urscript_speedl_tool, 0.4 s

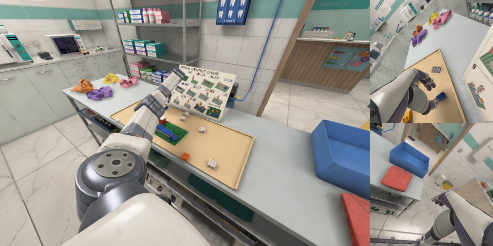R 537 211 -280, 0 100 0, 78 0 62, 96, tips 15 -12 123, 21 106 124, 4 106 125, -13 107 122, -28 104 102. L -135 439 792, 0 100 0, 93 0 -36, 27, tips 15 -26 124, 24 -68 125, 7 -68 125, -10 -40 66, -21 -39 60. Base. Head 52 39. Camera 518, 0 63 78, 100 0 0

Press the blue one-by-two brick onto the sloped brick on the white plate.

speedl(in_tool([0.000, 0.000, 0.000, 0.00, 0.00, 0.00]), a=5) # right
rq_move(0) # right
set_thumb([0.000, 0.000, 0.000]) # right
set_index([0.000, 0.000, 0.000]) # right
set_middle([0.000, 0.000, 0.000]) # right
set_ring([0.000, 0.000, 0.000]) # right
set_little([0.000, 0.000, 0.000]) # right
speedl(in_tool([-0.001, 0.000, 0.092, 0.00, 0.00, -0.02]), a=5) # left
rq_move(185) # left
set_thumb([0.000, 0.000, 0.000]) # left
set_index([0.000, 0.000, 0.000]) # left
set_middle([0.000, 0.000, 0.000]) # left
set_ring([0.000, 0.000, 0.000]) # left
set_little([0.000, 0.000, 0.000]) # left
set_base([0.000, 0.000, 0.000])
set_head([0.00, 0.00])
